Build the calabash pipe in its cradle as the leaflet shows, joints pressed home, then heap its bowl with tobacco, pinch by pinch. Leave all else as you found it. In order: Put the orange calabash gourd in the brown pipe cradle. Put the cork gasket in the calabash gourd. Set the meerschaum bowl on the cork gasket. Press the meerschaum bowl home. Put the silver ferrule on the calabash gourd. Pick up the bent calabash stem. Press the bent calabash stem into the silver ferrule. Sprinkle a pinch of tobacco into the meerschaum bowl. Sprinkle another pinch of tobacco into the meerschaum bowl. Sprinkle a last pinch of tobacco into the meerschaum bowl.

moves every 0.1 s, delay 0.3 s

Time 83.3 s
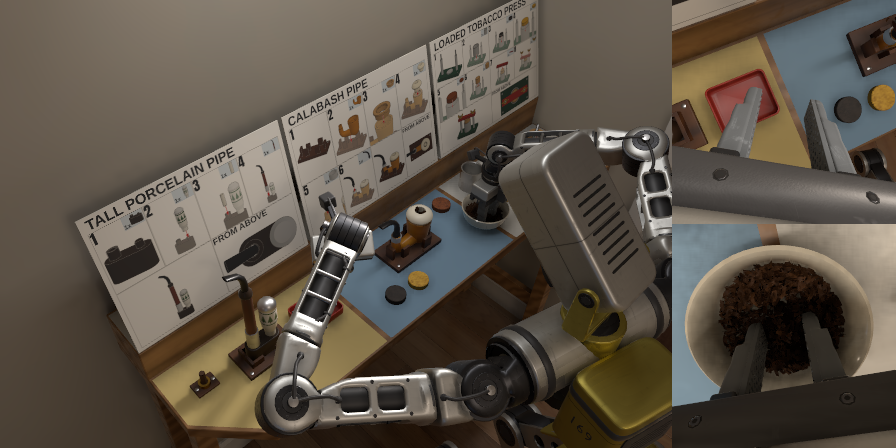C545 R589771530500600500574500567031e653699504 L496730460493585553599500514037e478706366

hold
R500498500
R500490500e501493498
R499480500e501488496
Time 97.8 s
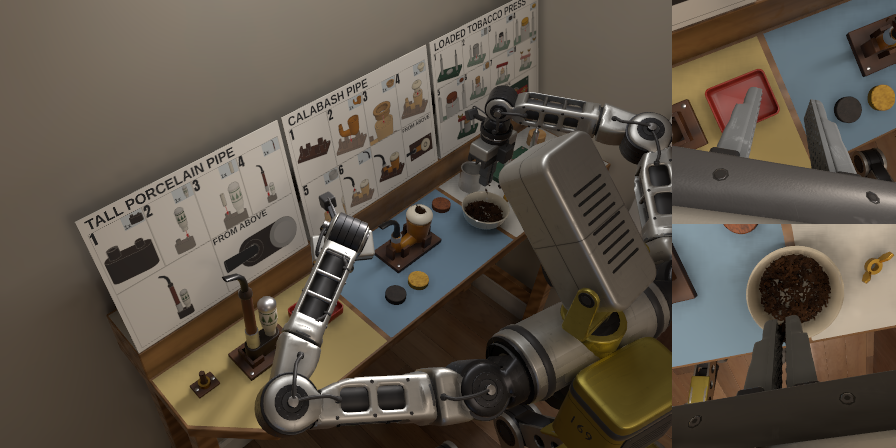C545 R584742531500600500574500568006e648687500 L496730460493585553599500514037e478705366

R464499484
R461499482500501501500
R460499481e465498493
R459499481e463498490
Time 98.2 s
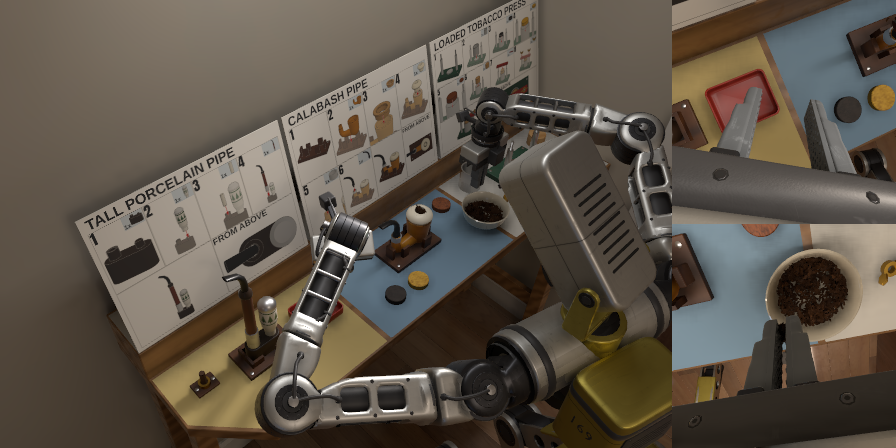C545 R576742528501600500574500568006e644687500 L496730460493585553599500514037e478705366

R459499481
R460500481
R465502484
R472505487
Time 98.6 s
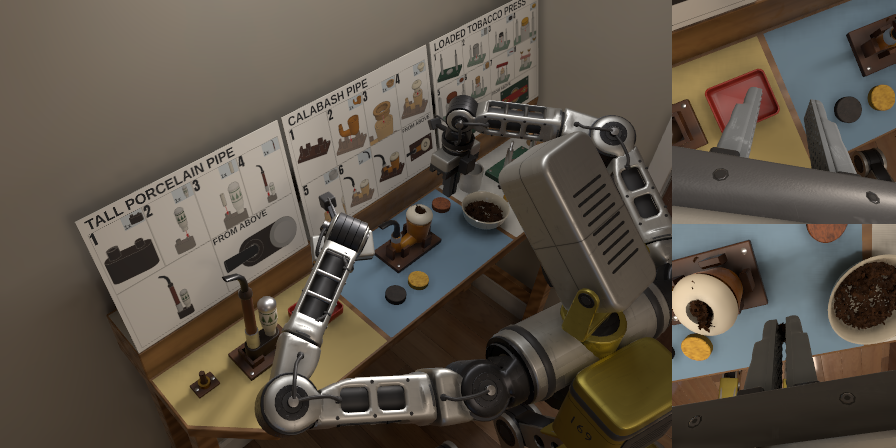C545 R559742520500600500574500567006e629687497 L496730460493585553599500514037e478706366

R484511493
R494514498501500500508
R499510500
hold
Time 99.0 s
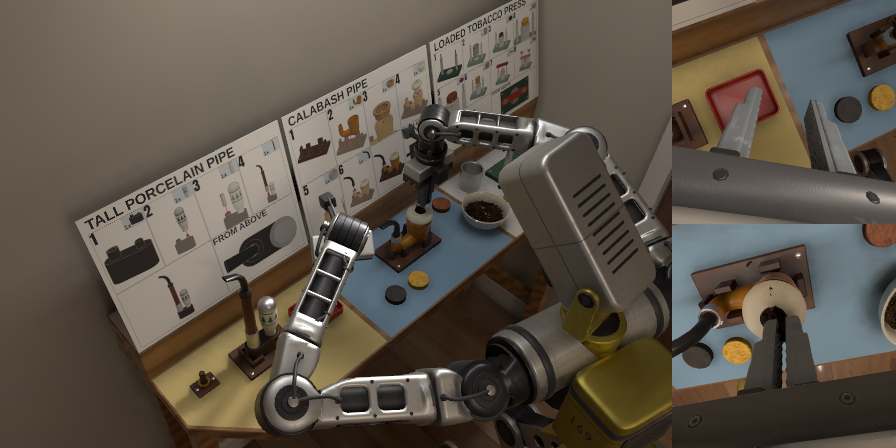C545 R545743513500600500574500567006e615689492 L496730460493585553599500514037e478706366

hold
hold
R501491501
R504483501
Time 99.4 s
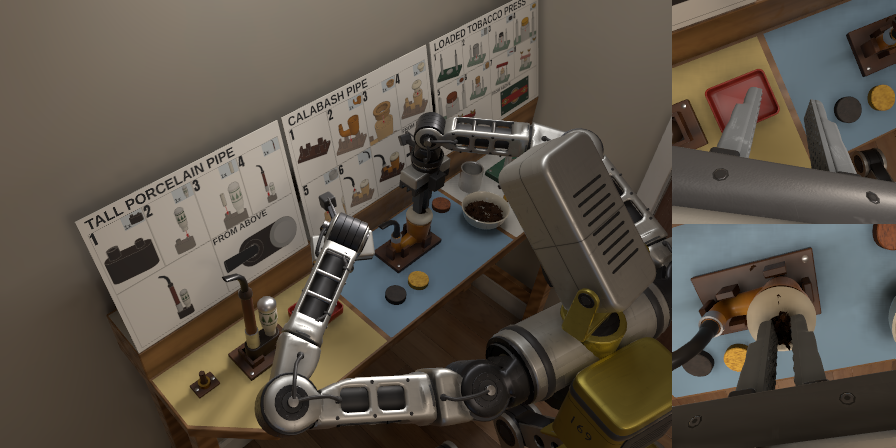C545 R544747513500600501574500567014e613691492 L496730460493585553599500514037e478706366

R513486504
R524494510
R536499515e535492512
R543501516e541492512
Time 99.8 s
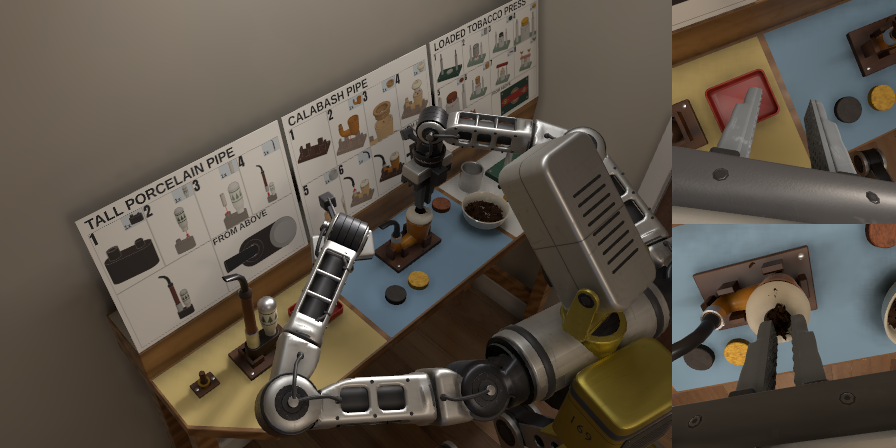C545 R545742513500600501574500567014e614690492 L496730460493585553599500514037e478706366

R545501517e543495510
R545501518e542498508
R545501517e541500506
R544502516e538501504
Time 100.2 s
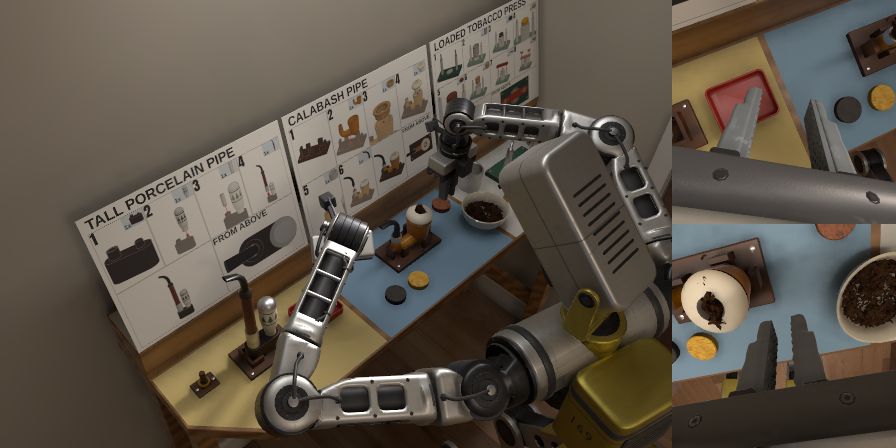C545 R562742520500600501574500567014e628686497 L496730460493585553599500514037e478705366

R535501514e530502502
R525501510e520502501
R513500505
R504500501
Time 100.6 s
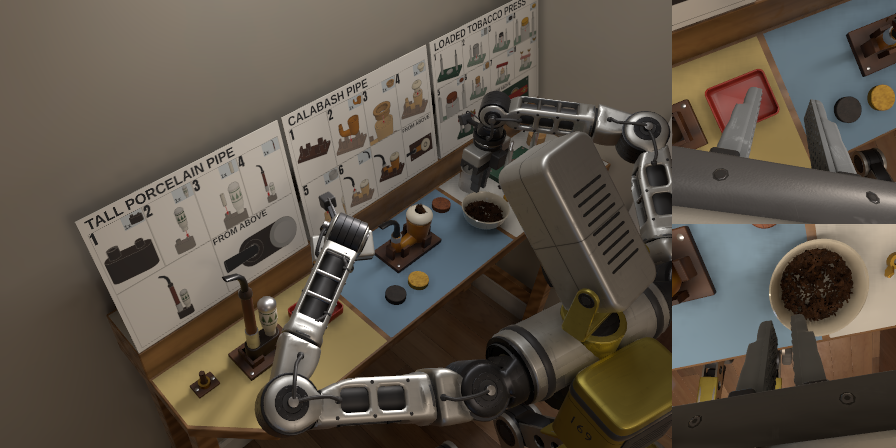C545 R580742527499600501574500567014e646686499 L496730460493585553599500514037e478706366

hold
hold
R500511503499500500507
R499524507499500500517
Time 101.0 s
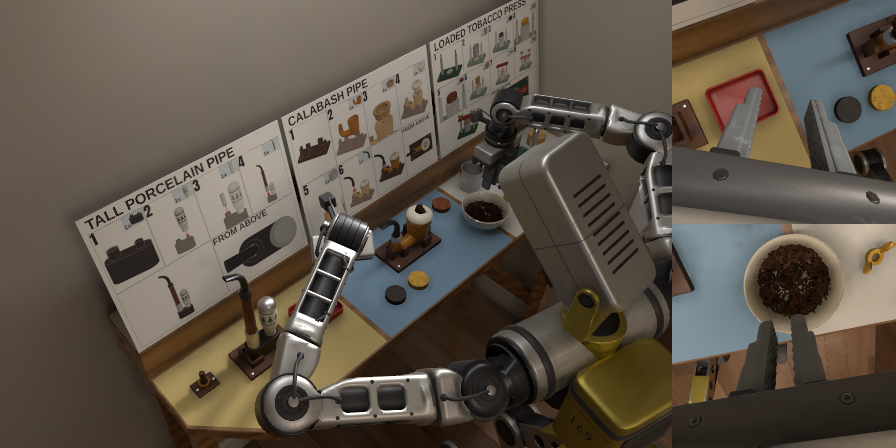C545 R585743529500600501574500567014e652687500 L496730460493585553599500514037e478706366

R499537510
R499543511500499500503
R499544508e495518507
R499540505e496514505
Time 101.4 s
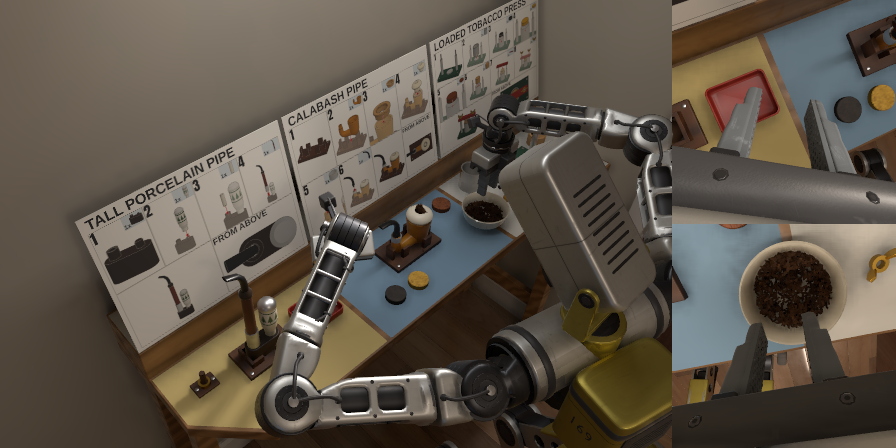C545 R585749531500600500574500567031e651689501 L496730460493585553599500514037e478706366

R500530502
R500521500
R500510500
R500503500
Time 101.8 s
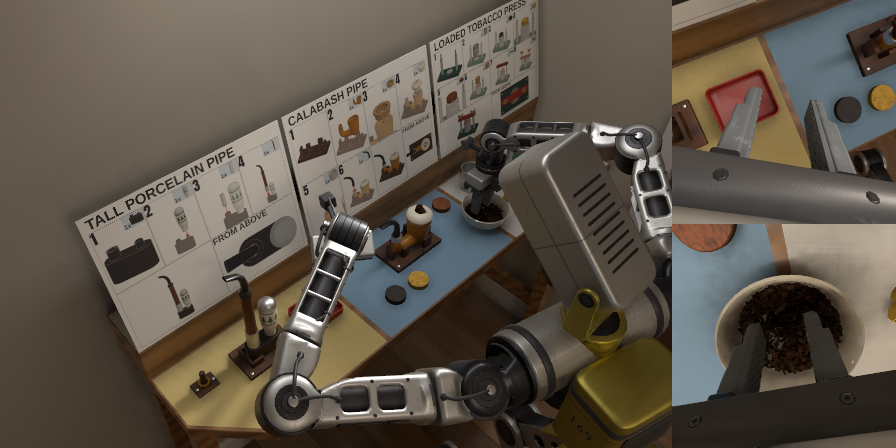C545 R585767534500600499574500568034e649697504 L496730460493585553599500514037e478705366

R500501500500500500475
hold
hold
hold
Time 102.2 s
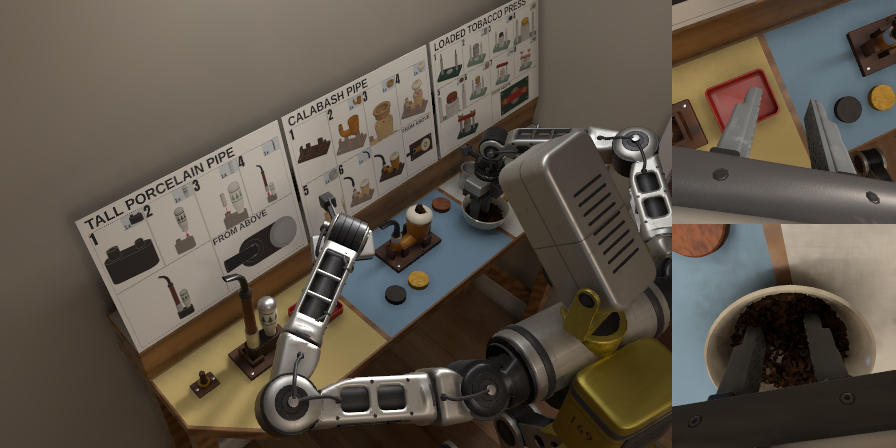C545 R585771534500600500574500568033e648699505 L496730460493585553599500514037e478705366

R500498500
R500490500
R500480500
R499470498
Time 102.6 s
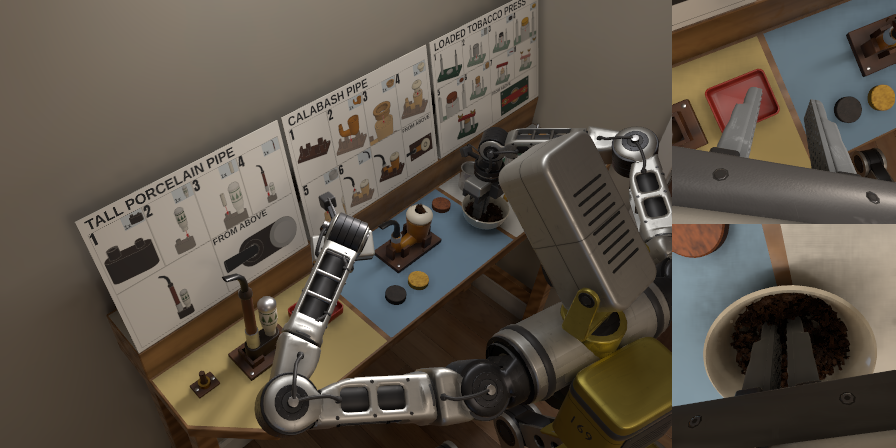C545 R585771534500600500574500568007e648699505 L496730460493585553599500514037e478705366

R499462497
R498457496
R498456495e498480492
R498464496e497482492
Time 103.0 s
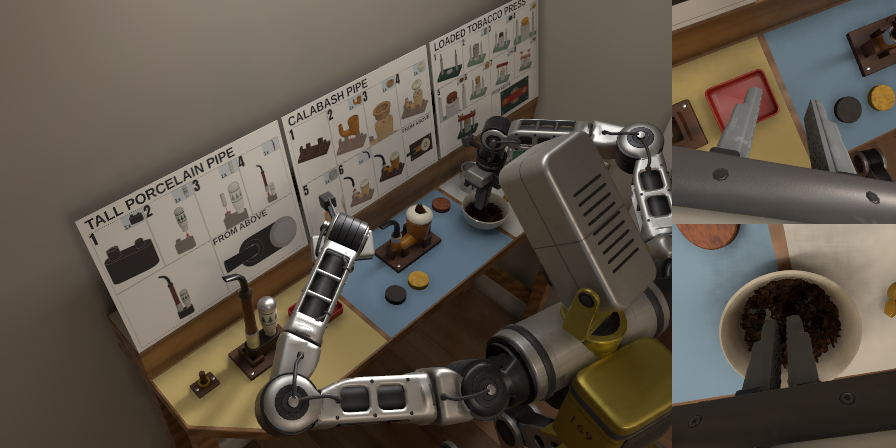C545 R584761533500600500574500568007e649696504 L496730460493585553599500514037e478705366

R498475497
R499487499
hold
hold
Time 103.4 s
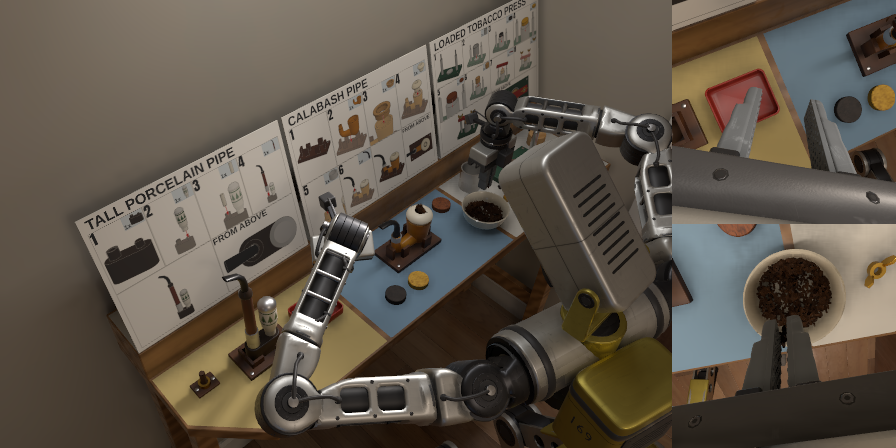C545 R584745531500600500574500568007e649688501 L496730460493585553599500514037e478706366

hold
hold
R499500499
R490500495
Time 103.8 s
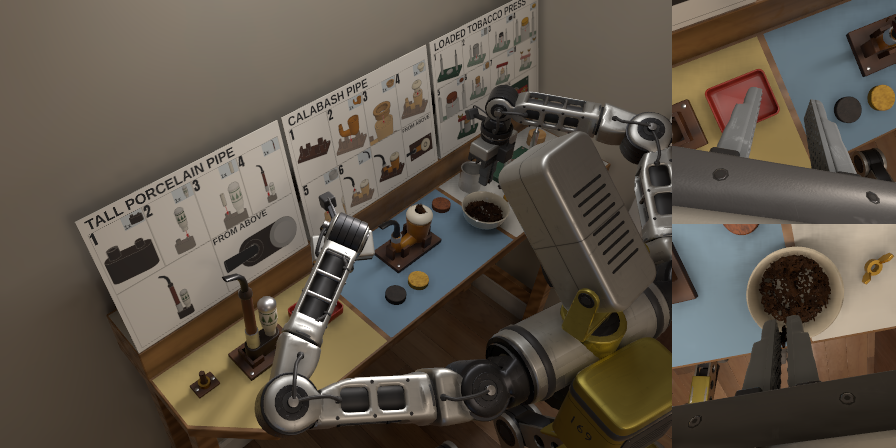C545 R583742531500600500574500568007e648687500 L496730460493585553599500514037e478706366

R479500490
R470500486
R466499484
R464499483
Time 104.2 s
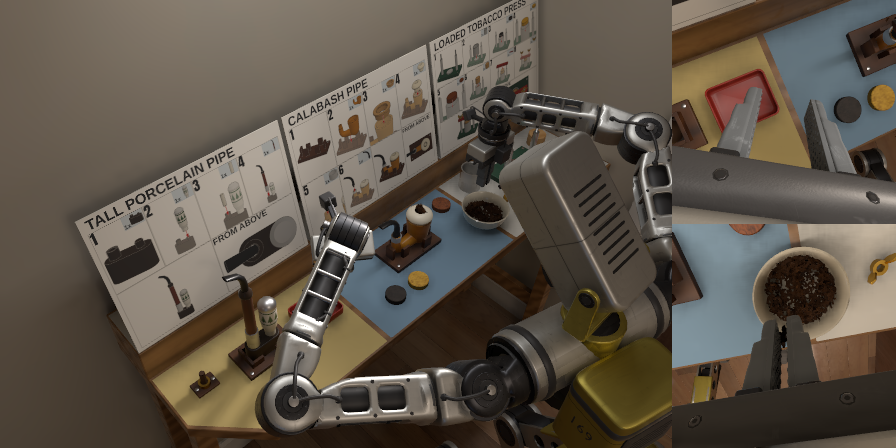C545 R581742530500600500574500568007e647687500 L496730460493585553599500514037e478706366

R464499483
R464499484e467499491
R464499484
R464499483
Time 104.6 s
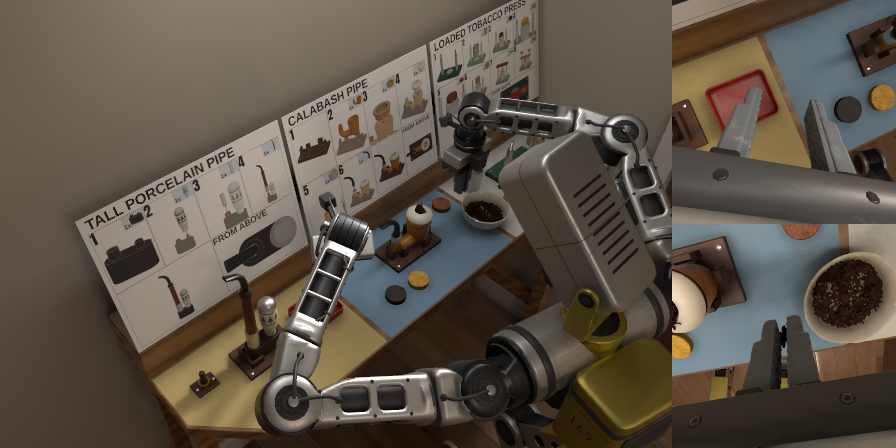C545 R566742523500600499574500568007e635687499 L496730460493585553599500514037e478706366

R466500484
R472503487
R479507490
R489512495
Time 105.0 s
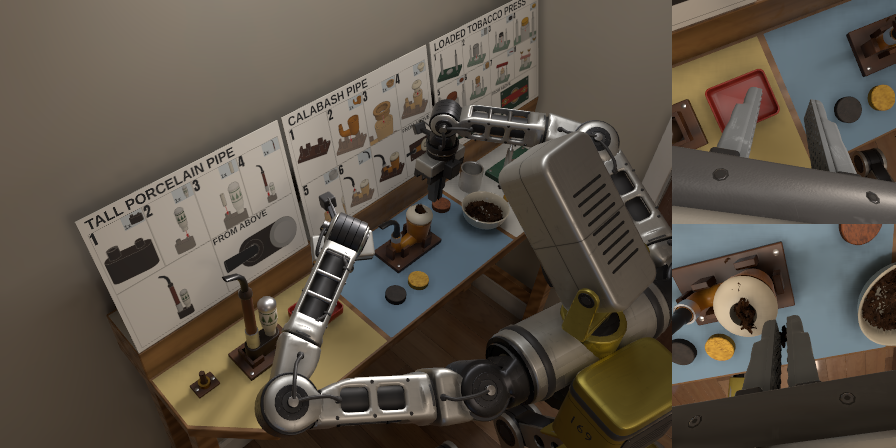C545 R550742516500600499574500568007e621688494 L496730460493585553599500514037e478705366

R496513499501500500507
R500508501
R500503500
hold
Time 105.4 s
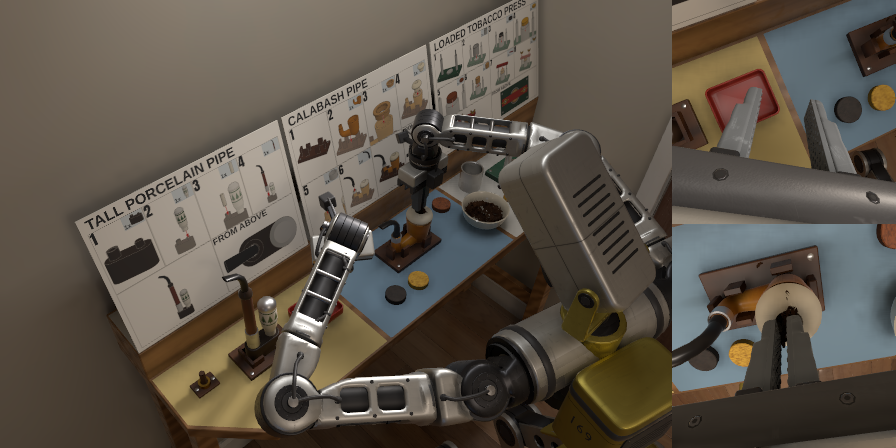C545 R543745512500600500574500568008e612691491 L496730460493585553599500514037e478706366

hold
hold
R501491500
R504483501
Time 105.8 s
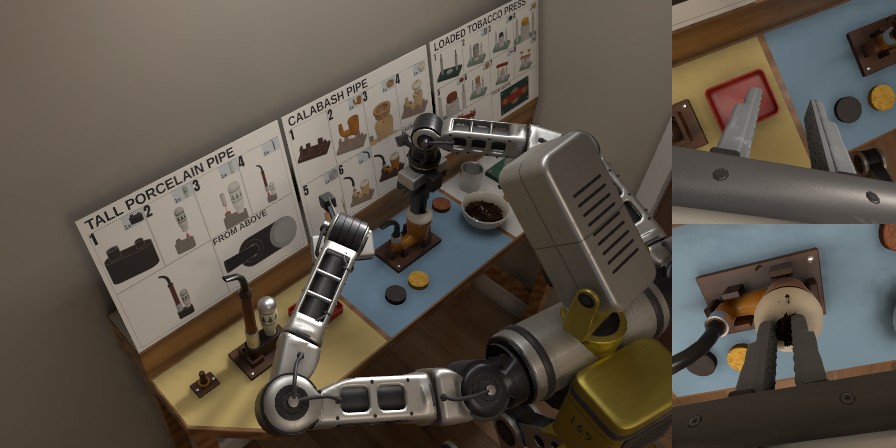C545 R543747512500600500574500568014e612692492 L496730460493585553599500514037e478706366

R514485505
R526494511
R538500515e537491513
R544501517e542492513
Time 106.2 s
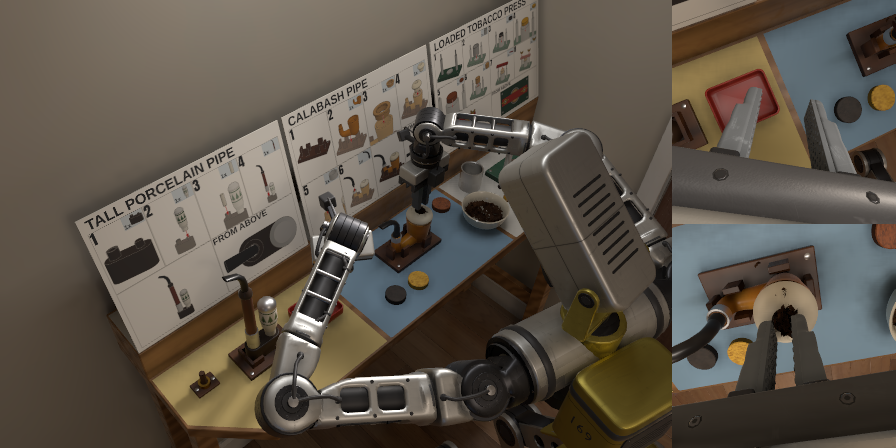C545 R544742513500600500573500568014e612690491 L496730460493585553599500514037e478706366

R546501518e544494511
R547502518e543497509
R547501517e542499507
R545501517e539501504
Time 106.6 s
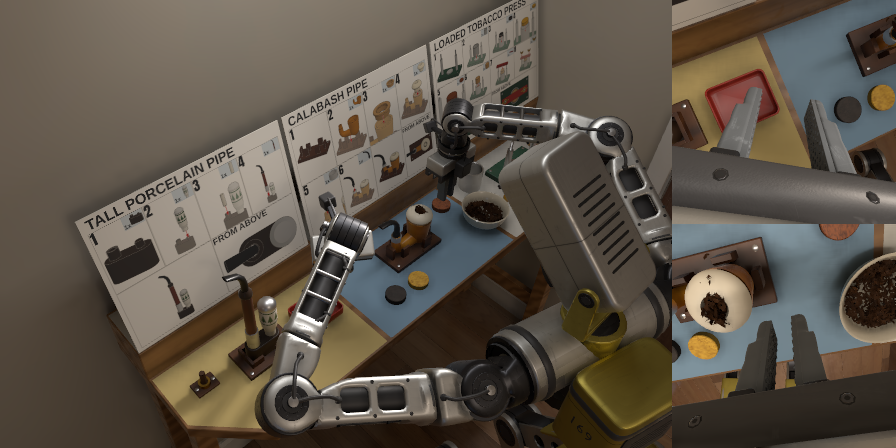C545 R561742519500600501574500568014e627686496 L496730460493585553599500514037e478706366

R536501514
R525501510
R513500505
hold
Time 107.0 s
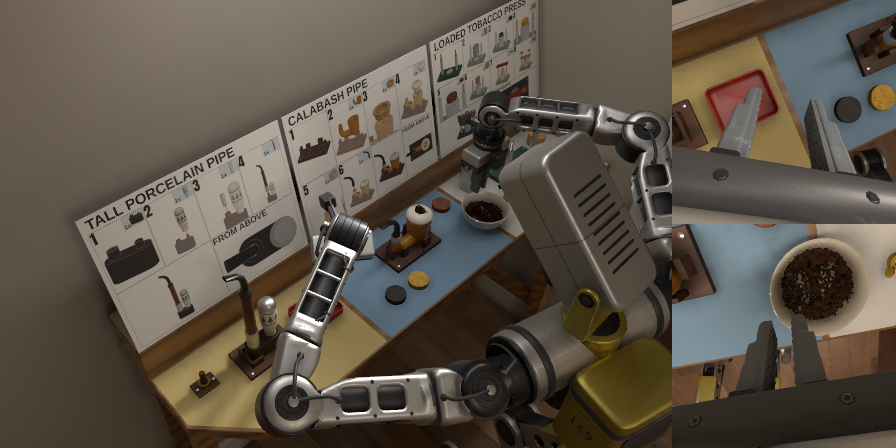C545 R580743527500600501574500568014e646686499 L496730460493585553599500514037e478706366

R500500500
R500500500
R501502500500500500509
R502511501
R503523503499501500516
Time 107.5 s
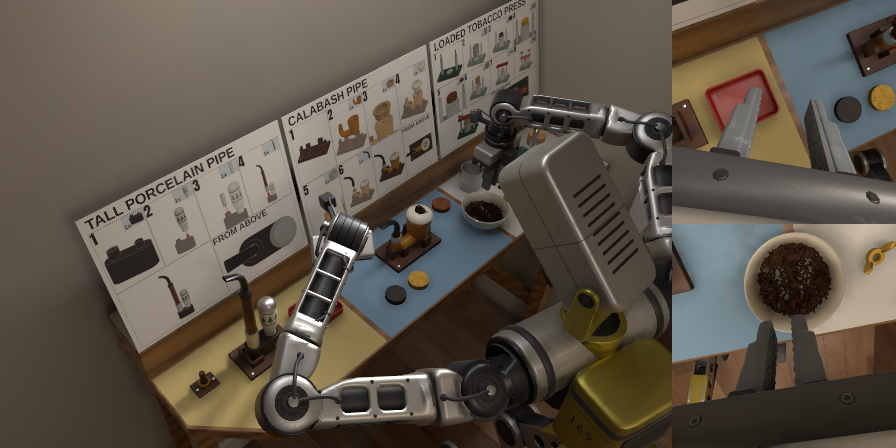C545 R585743529500600500574500568014e651687500 L496730460493585553599500514037e478706366

R505536504
R506543504500500500504
R505544502e503515506
R503539501e501514505
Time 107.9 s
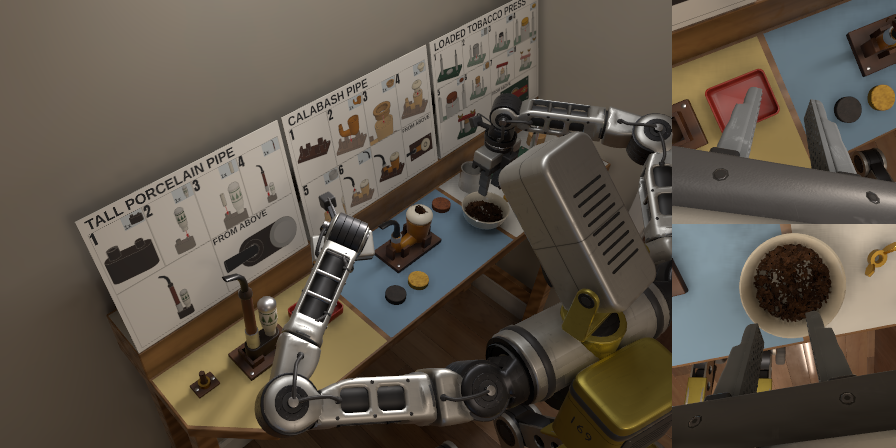C545 R586748529500600500574500567039e652689501 L496730460493585553599500514037e478706366

R501530501e499512504
R500521500e499508502
R500510500e499503501
hold
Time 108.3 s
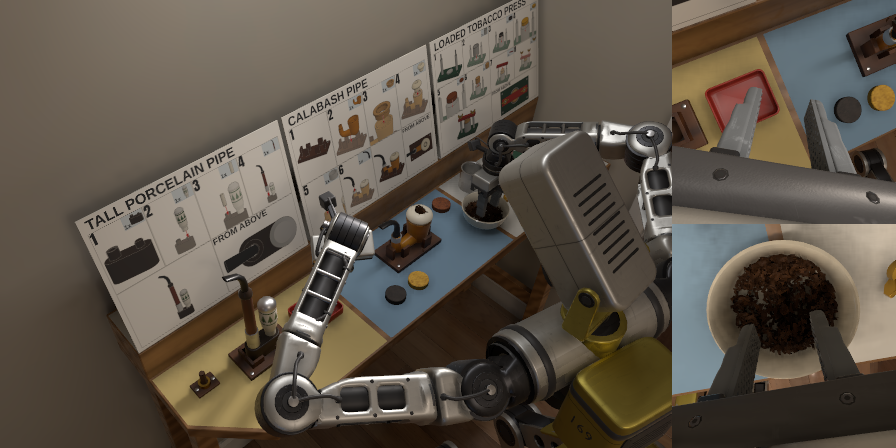C545 R588766530500600500574500567043e653696503 L496730460493585553599500514037e478705366

hold
R500501500500500500465
hold
hold
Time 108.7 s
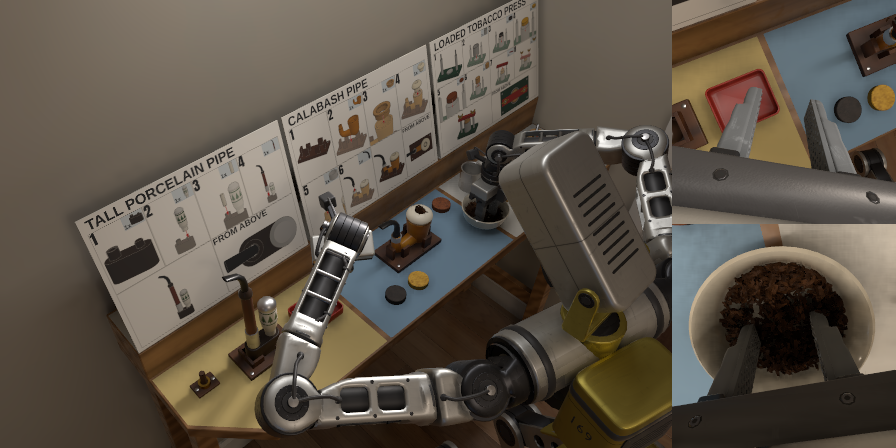C545 R588771530500600500574500567043e653698504 L496730460493585553599500514037e478705366

hold
R500498500
R500490500
R499480500
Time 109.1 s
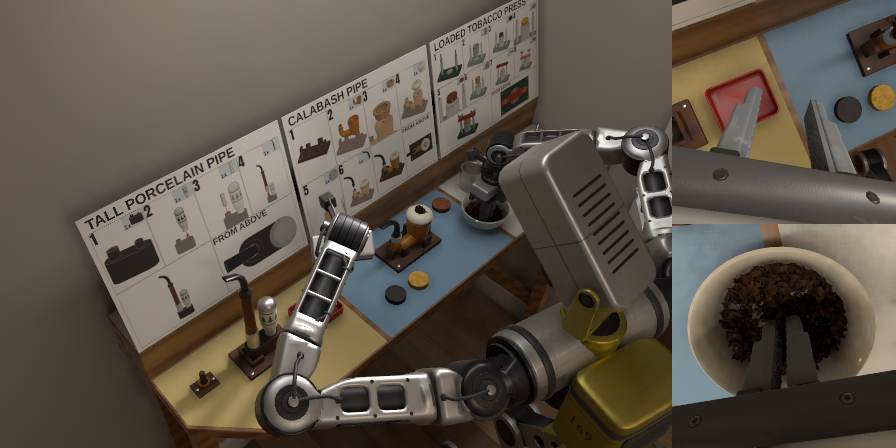C545 R588771530500600500574500567006e653698504 L496730460493585553599500514037e478705366

R497469500
R494462501
R492457502
R491457502e490482493
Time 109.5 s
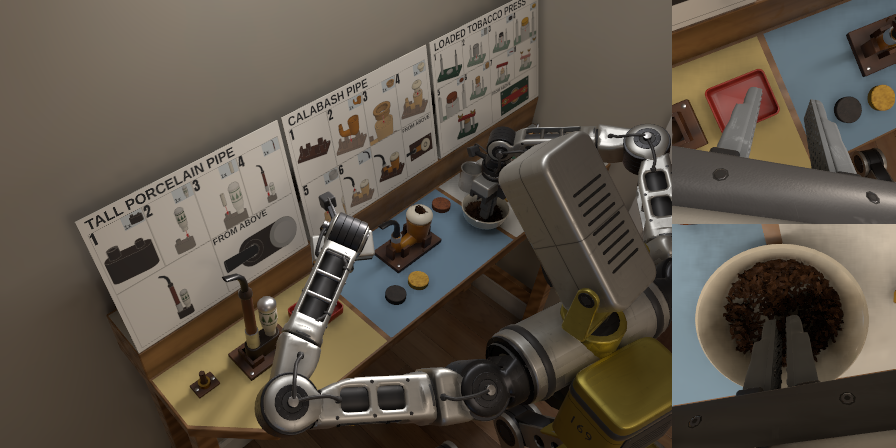C545 R588767530500600500574500567006e653696503 L496730460493585553599500514037e478705366

R493464501
R495475501
R497487501
hold
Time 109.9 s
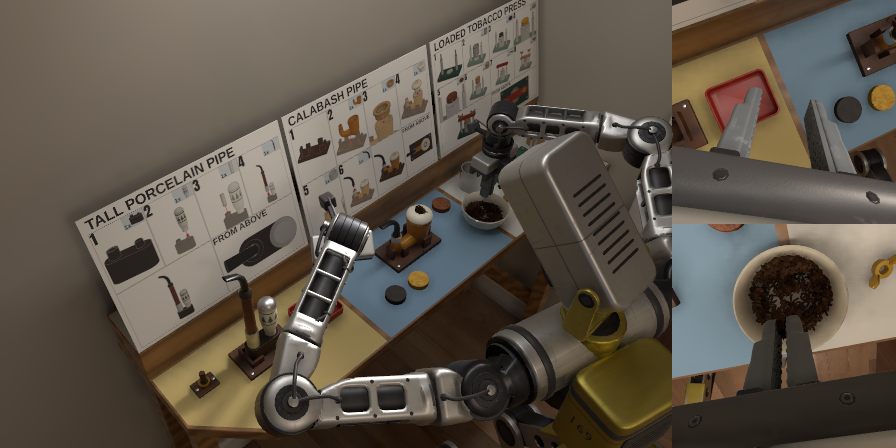C545 R585749531500600500574500567006e651690501 L496730460493585553599500514037e478706366

hold
hold
hold
R499500499
